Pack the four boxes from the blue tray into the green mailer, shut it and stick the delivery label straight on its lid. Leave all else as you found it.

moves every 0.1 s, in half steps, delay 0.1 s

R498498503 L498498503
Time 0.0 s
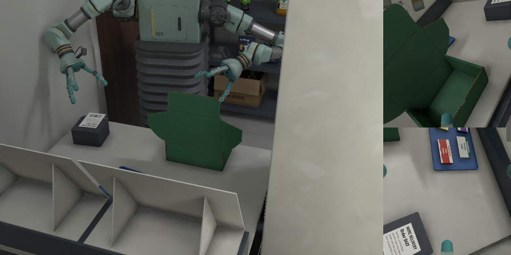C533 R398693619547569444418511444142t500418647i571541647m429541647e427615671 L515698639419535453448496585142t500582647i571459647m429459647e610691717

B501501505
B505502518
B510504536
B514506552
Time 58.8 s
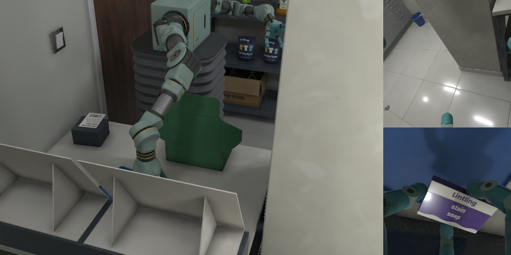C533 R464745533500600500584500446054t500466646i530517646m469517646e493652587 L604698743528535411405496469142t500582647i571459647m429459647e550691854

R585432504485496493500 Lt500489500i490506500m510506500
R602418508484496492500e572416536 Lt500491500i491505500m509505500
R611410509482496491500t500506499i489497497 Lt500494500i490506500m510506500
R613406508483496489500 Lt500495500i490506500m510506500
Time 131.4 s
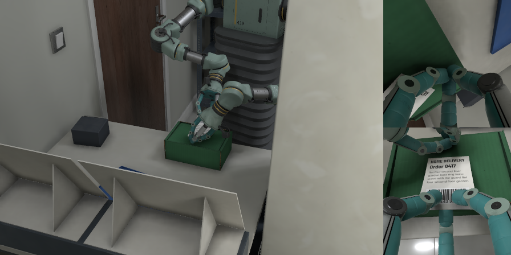C533 R513730634476560424434547558013t500485647i513508647m488505646e465677706 L501736601441580496475478406000t500507647i502496646m491498648e597699636

R501498506
Rm499502501
hold
Rm499502501
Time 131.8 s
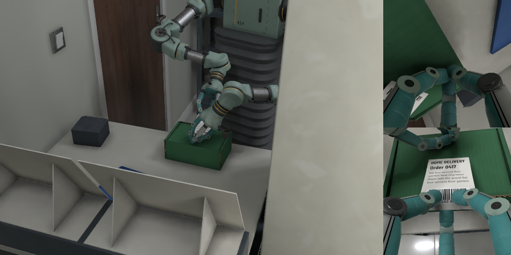C533 R513730636476560424434547558013t500485647i513508647m488506646e465676706 L501736601441580496475478406000t500507647i502496646m491498648e597699636

Rm499502501
Rm498501501
R500498500m498501500
hold
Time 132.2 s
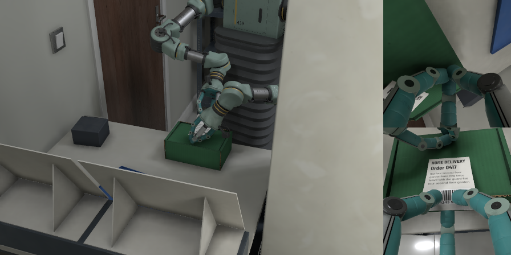C533 R513730636476560424434547558014t500485647i513508647m487508647e465676706 L501736601441580496475478406000t500507647i502496646m491498648e597699636

hold
Rt500505500i495497500
hold
Rt500506499i495497499
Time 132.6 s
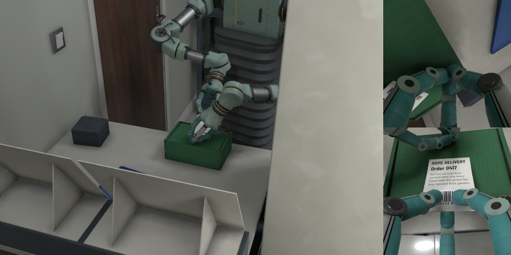C533 R513730635476560424434547558014t500485647i512507647m486509646e465676706 L501736601441580496475478406000t500507647i502496646m491498648e597699636

Rt500506499i494497499
Rt500505500i495497499
Rt500504500
Rt500501499i498498498m502499499
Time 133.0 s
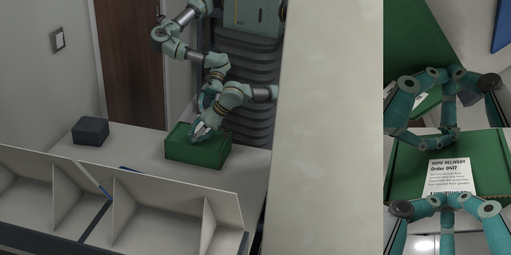C533 R513730635476560424434547558005t500492647i506504647m486509646e465676706 L501736601441580496475478406000t500507647i502496646m491498648e597699636

Rt500502498i496497497m504497498
R500494500
R498484499t500503499i495496498m504498499
R499474497495500504500t500503499e498480492
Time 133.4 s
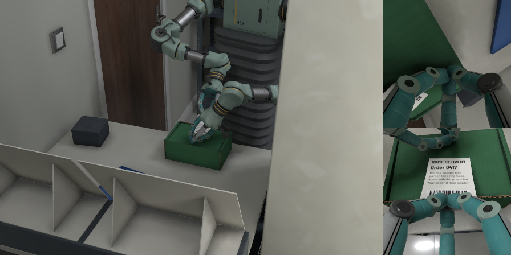C533 R513730635476560424434547558002t500493646i505504646m488507645e465676706 L501736601441580496475478406000t500507647i502496646m491498648e597699636

R499466497489498510500t500505498i494495496m504498499
R499460497480498516500t500507496i491493494m506496497
R499454497473498521500t500506497i492495495m504497498
R499454497470500521500t500507496i491494494m505497497
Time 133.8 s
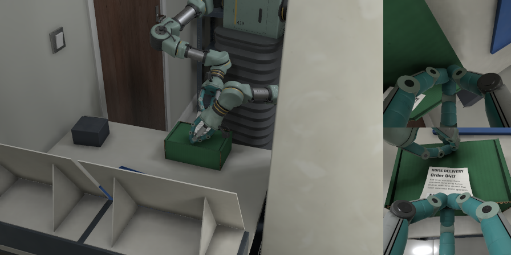C533 R513725635474556421431547555000t500493646i505504647m491506645e465673705 L501736601441580496475478406000t500507647i502496646m491498648e597699636

R499458497473500521500t500508496i489493493m507496496
R500468500480500516500i489492492
Re509488489
Rt500508496m507496496
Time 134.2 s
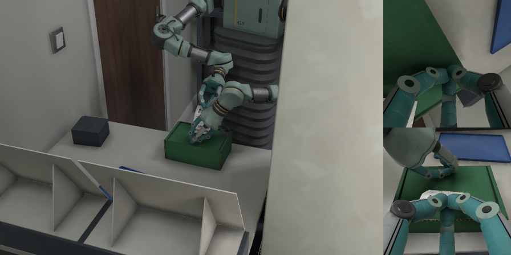C533 R513718634469540414426547548000t500494646i504504646m491505645e468671702 L501736601441580496475478406000t500507647i502496646m491498648e597699636

R500496500497500501500
hold
hold
L503490502
